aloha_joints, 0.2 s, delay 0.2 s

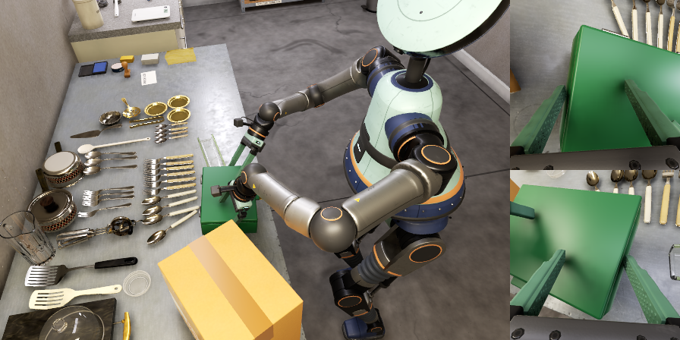R joints 39 30 -46 107 -138 64 38, 529 -52 125, 54 49 -68, 36 -87 -34, 80. L joints 95 38 -108 99 73 -53 -91, 545 128 130, 41 -20 -89, 29 -90 34, 80. Torso joints 346. Camera 414 838 1018, 4 -71 -71, -100 0 -5
[1.659, 0.670, -1.885, 1.722, 1.276, -0.922, -1.586, 1.00, 0.676, 0.531, -0.806, 1.867, -2.408, 1.110, 0.666, 1.00, 0.346]

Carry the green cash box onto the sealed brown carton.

[1.782, 0.742, -1.796, 1.803, 1.386, -1.033, -1.582, 1.00, 0.810, 0.487, -0.770, 1.912, -2.299, 1.196, 0.655, 1.00, 0.346]
